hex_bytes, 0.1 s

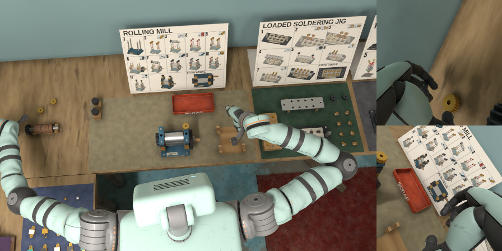R 168 1153 409, 1 100 -1, -43 1 90, 23, tips 13 15 90, 13 64 92, 5 37 62. L -735 1339 430, 0 100 0, 90 0 -44, 25, tips 13 -13 90, 14 -65 92, 5 -36 63. Base. Camera 1364, 0 95 32, 100 -1 0

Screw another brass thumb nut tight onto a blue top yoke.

800800800800800800B8080080080080080080080080080080080685C8028187E5AF7800800800800800800800800800800800800
